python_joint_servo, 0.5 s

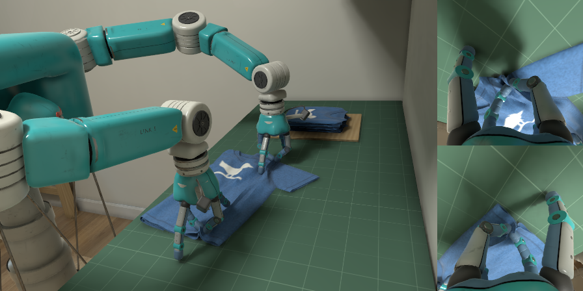R joints 82 24 -79 80 83 -79 -93, 481 -34 18, 1 3 -100, -96 27 0, 0, tips 0 -7 119, 76 0 122, 0 6 119, -84 0 118. L joints 88 48 -101 68 -73 66 18, 570 282 17, -1 -1 -100, 96 -28 -1, 0, tips 0 7 120, 76 0 122, 0 -5 119, -77 0 121. Torso joints 378. Base. Camera 700 -524 393, -30 88 -37, 95 28 -11
right.servo_j([1.430, 0.427, -1.384, 1.390, 1.451, -1.380, -1.620])
right.gripper.move(0.000)
right.move_thumb(0.000, -0.007, 0.119)
right.move_index(0.076, 0.000, 0.122)
right.move_middle(0.000, 0.006, 0.119)
right.move_ring(-0.084, 0.000, 0.118)
left.servo_j([1.535, 0.834, -1.767, 1.192, -1.277, 1.145, 0.306])
left.gripper.move(0.000)
left.move_thumb(0.000, 0.007, 0.120)
left.move_index(0.076, 0.000, 0.122)
left.move_middle(0.000, -0.005, 0.119)
left.move_ring(-0.077, 0.000, 0.121)
torso.move(0.378)
base.move(0.000, 0.000, 0.000)

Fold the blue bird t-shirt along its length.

right.servo_j([1.430, 0.474, -1.347, 1.459, 1.469, -1.371, -1.603])
right.move_thumb(0.000, 0.016, 0.100)
right.move_middle(0.000, -0.026, 0.087)
right.move_ring(-0.085, 0.000, 0.118)
left.servo_j([1.545, 0.874, -1.736, 1.209, -1.228, 1.183, 0.272])
left.move_thumb(0.000, -0.017, 0.099)
left.move_middle(0.000, 0.026, 0.087)
left.move_ring(-0.076, 0.000, 0.121)
